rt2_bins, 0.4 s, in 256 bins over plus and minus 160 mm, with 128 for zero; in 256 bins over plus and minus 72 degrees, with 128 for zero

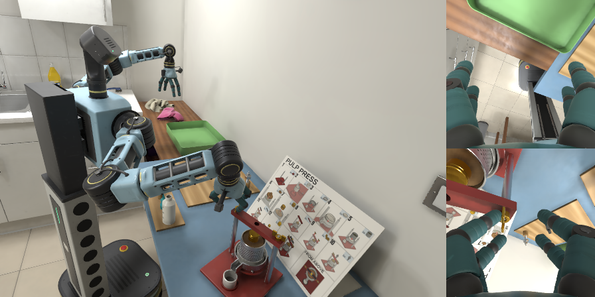R 154 -595 1027, 42 17 -89, -37 93 0, 42, tips 19 -30 131, 19 28 131, -19 28 131, -19 -27 131. L 536 198 1132, 0 0 -100, 0 -100 0, 112, tips 19 66 131, 19 -66 131, -19 -66 131, -19 66 131. Base. Camera -354 -947 1508, 70 56 -45, 66 -75 10

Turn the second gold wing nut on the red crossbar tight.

0 126 136 128 128 128 128 170 128 129 128 128 128 128 128 128 128 128 128 128 128 128 128 128 128 128 0 128 128 128 128 128 128 128 128 128 128 128 128 128 128 128
